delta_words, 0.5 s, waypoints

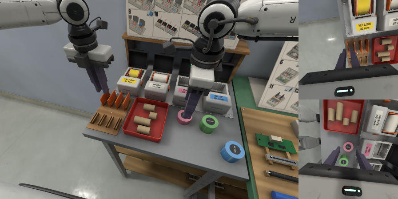R 127 348 280, 0 100 0, 26 0 96, 66. L -174 356 367, 1 100 0, 96 0 -27, 16. Base. Head 12 49. Camera 426, 0 75 66, 100 0 0

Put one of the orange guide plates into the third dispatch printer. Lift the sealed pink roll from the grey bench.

R right 1 down 65 away 1 tipaway 0 L down 22 tipaway 0 B500500500
